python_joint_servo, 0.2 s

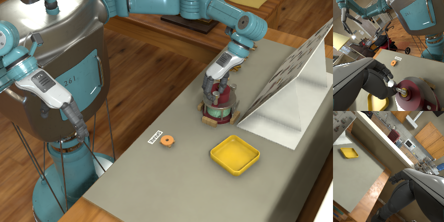R joints 141 69 -83 119 -85 98 -130, 433 -305 316, 0 0 -100, 100 0 0, 96, tips 15 -12 123, 21 106 124, 4 106 125. L joints 103 29 -80 59 122 -91 -75, 574 156 134, 0 -1 -100, 32 95 -1, 23, tips 15 -28 124, 23 -67 125, 6 -66 126. Torso joints 223. Base. Camera 993 -702 944, -42 60 -68, 83 55 -3
right.servo_j([2.462, 1.207, -1.443, 2.069, -1.478, 1.710, -2.272])
right.gripper.move(0.096)
right.move_thumb(0.015, -0.012, 0.123)
right.move_index(0.021, 0.106, 0.124)
right.move_middle(0.004, 0.106, 0.125)
left.servo_j([1.801, 0.506, -1.391, 1.030, 2.128, -1.595, -1.311])
left.gripper.move(0.023)
left.move_thumb(0.015, -0.028, 0.124)
left.move_index(0.023, -0.067, 0.125)
left.move_middle(0.006, -0.066, 0.126)
torso.move(0.223)
base.move(0.000, 0.000, 0.000)

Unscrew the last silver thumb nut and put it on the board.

left.servo_j([1.801, 0.505, -1.391, 1.025, 2.127, -1.598, -1.314])
left.gripper.move(0.014)
left.move_thumb(0.015, -0.033, 0.124)
left.move_index(0.023, -0.063, 0.125)
left.move_middle(0.007, -0.060, 0.126)
